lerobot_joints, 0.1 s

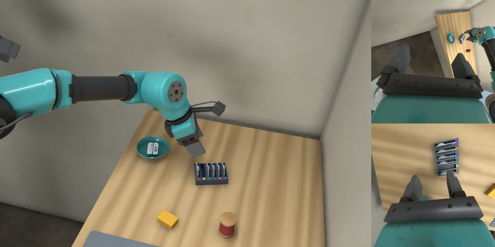R joints -20 76 44 -40 49 -132, 898 6 89, 43 -6 -90, -15 -99 0, 56. L joints -8 2 142 49 -28 163, 438 285 245, 81 6 -58, 42 -75 51, 94. Camera 696 -694 753, 18 75 -64, 98 -21 3
{"right_j1.pos": -19.9, "right_j2.pos": 75.6, "right_j3.pos": 44.1, "right_j4.pos": -40.3, "right_j5.pos": 49.3, "right_j6.pos": -132.3, "right_grip.pos": 59, "left_j1.pos": -7.7, "left_j2.pos": 1.6, "left_j3.pos": 142.4, "left_j4.pos": 49.2, "left_j5.pos": -28.3, "left_j6.pos": 163.3, "left_grip.pos": 100}

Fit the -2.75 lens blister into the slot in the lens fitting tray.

{"right_j1.pos": -16.8, "right_j2.pos": 77.8, "right_j3.pos": 40.9, "right_j4.pos": -47.7, "right_j5.pos": 42.9, "right_j6.pos": -130.2, "right_grip.pos": 59, "left_j1.pos": -7.7, "left_j2.pos": 1.6, "left_j3.pos": 142.4, "left_j4.pos": 49.3, "left_j5.pos": -28.3, "left_j6.pos": 163.3, "left_grip.pos": 100}
